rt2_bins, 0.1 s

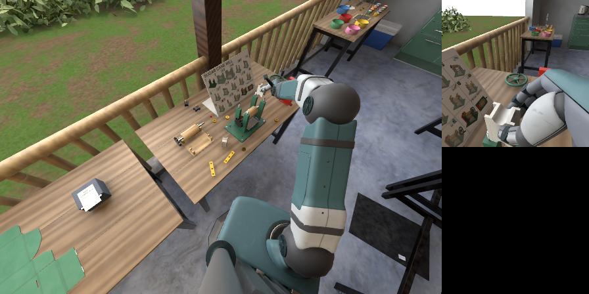R 751 293 1030, 24 62 -75, 94 -35 1, 24, tips 15 27 124, 21 65 125, 4 66 125. Base. Head 26 61. Camera -1 202 1623, 44 21 -87, 44 -90 0

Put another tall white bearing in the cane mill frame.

0 128 128 124 128 128 128 231 128 128 128 128 128 128 128 128 128 128 128 128 128 128
